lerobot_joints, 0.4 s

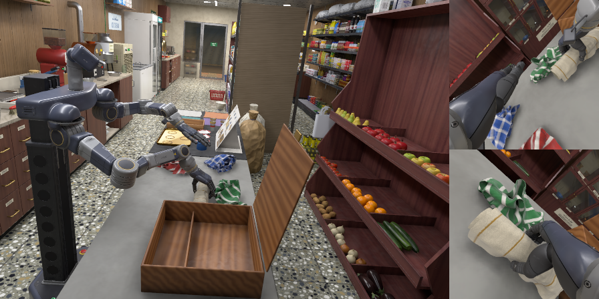R joints 22 72 -84 73 42 -67 54, 631 -72 45, -1 0 -100, 100 4 -1, 53, tips 21 16 125, 20 85 127, 3 83 128, -13 81 122, -28 102 103. L joints 57 87 -82 106 65 -57 34, 546 172 181, 17 -6 -98, -92 34 -18, 30, tips 55 -104 74, 27 -144 97, 4 -153 102, -18 -144 98, -40 -123 85. Torso joints 520. Base. Camera 664 -1398 745, 4 94 -33, 100 -1 8
{"right_j1.pos": 21.7, "right_j2.pos": 72.2, "right_j3.pos": -83.8, "right_j4.pos": 72.9, "right_j5.pos": 42.0, "right_j6.pos": -66.7, "right_j7.pos": 53.9, "right_grip.pos": 56, "right_thumb_x.pos": 20.8, "right_thumb_y.pos": 15.6, "right_thumb_z.pos": 124.6, "right_index_x.pos": 19.9, "right_index_y.pos": 84.8, "right_index_z.pos": 126.8, "right_middle_x.pos": 3.0, "right_middle_y.pos": 83.4, "right_middle_z.pos": 127.8, "right_ring_x.pos": -12.6, "right_ring_y.pos": 81.1, "right_ring_z.pos": 121.5, "right_little_x.pos": -28.3, "right_little_y.pos": 102.4, "right_little_z.pos": 103.2, "left_j1.pos": 57.1, "left_j2.pos": 87.2, "left_j3.pos": -82.0, "left_j4.pos": 106.0, "left_j5.pos": 64.7, "left_j6.pos": -57.5, "left_j7.pos": 34.2, "left_grip.pos": 31, "left_thumb_x.pos": 55.4, "left_thumb_y.pos": -103.9, "left_thumb_z.pos": 74.4, "left_index_x.pos": 27.0, "left_index_y.pos": -143.9, "left_index_z.pos": 96.8, "left_middle_x.pos": 4.1, "left_middle_y.pos": -153.2, "left_middle_z.pos": 102.2, "left_ring_x.pos": -17.5, "left_ring_y.pos": -144.4, "left_ring_z.pos": 97.9, "left_little_x.pos": -39.8, "left_little_y.pos": -122.6, "left_little_z.pos": 85.2, "t1.pos": 519.5, "forward.pos": 0.0, "left.pos": 0.0, "turn_left.pos": 0.0}

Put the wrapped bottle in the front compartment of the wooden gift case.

{"right_j1.pos": 22.4, "right_j2.pos": 75.6, "right_j3.pos": -81.7, "right_j4.pos": 75.3, "right_j5.pos": 45.1, "right_j6.pos": -70.4, "right_j7.pos": 53.2, "right_grip.pos": 40, "right_thumb_x.pos": 19.9, "right_thumb_y.pos": 58.6, "right_thumb_z.pos": 109.6, "right_index_x.pos": 20.0, "right_index_y.pos": 69.7, "right_index_z.pos": 124.8, "right_middle_x.pos": 4.3, "right_middle_y.pos": 55.8, "right_middle_z.pos": 120.9, "right_ring_x.pos": -12.4, "right_ring_y.pos": 75.6, "right_ring_z.pos": 120.7, "right_little_x.pos": -28.1, "right_little_y.pos": 101.8, "right_little_z.pos": 103.9, "left_j1.pos": 57.2, "left_j2.pos": 87.1, "left_j3.pos": -82.1, "left_j4.pos": 106.1, "left_j5.pos": 64.5, "left_j6.pos": -57.4, "left_j7.pos": 34.3, "left_grip.pos": 31, "left_thumb_x.pos": 55.6, "left_thumb_y.pos": -103.7, "left_thumb_z.pos": 74.7, "left_index_x.pos": 27.0, "left_index_y.pos": -143.9, "left_index_z.pos": 96.8, "left_middle_x.pos": 4.8, "left_middle_y.pos": -153.3, "left_middle_z.pos": 101.6, "left_ring_x.pos": -17.5, "left_ring_y.pos": -144.5, "left_ring_z.pos": 97.8, "left_little_x.pos": -39.8, "left_little_y.pos": -122.6, "left_little_z.pos": 85.2, "t1.pos": 520.4, "forward.pos": 0.0, "left.pos": 0.1, "turn_left.pos": 0.0}
